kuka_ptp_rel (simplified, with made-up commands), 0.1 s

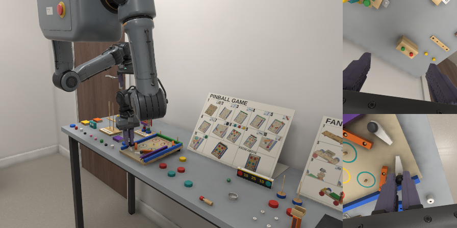R joints -1 16 -60 101 -31 -83 17, 205 5 58, 7 0 -100, -96 26 -7, 13. L joints -3 4 4 120 4 -104 19, 434 302 251, 22 7 -97, -43 90 -3, 94. Torso joints 616. Base. Camera -486 -938 536, 68 67 -28, 71 -71 3

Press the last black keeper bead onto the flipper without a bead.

R: PTP_REL {A1 0.24, A2 0.05, A3 -0.31, A4 -0.35, A5 0.17, A6 0.33, A7 0.11}
R: GRIP(0.0)
